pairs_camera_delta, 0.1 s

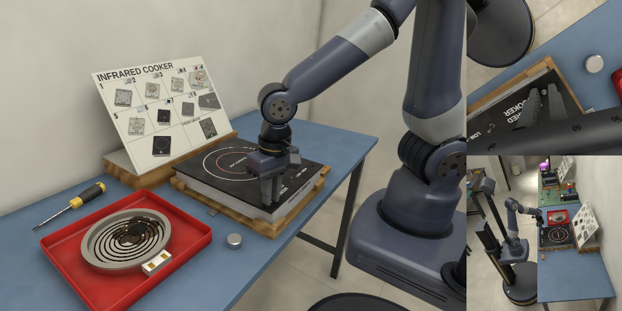R 87 97 669, 1 89 45, -82 26 -51, 15. Base. Camera 466, 0 -89 -45

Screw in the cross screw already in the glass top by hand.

position x=+0 y=-1 z=+0 rotation rx=-0.5 ry=-25.9 rz=-13.0 | base forward=+0 left=+0 turn_left=+0.0
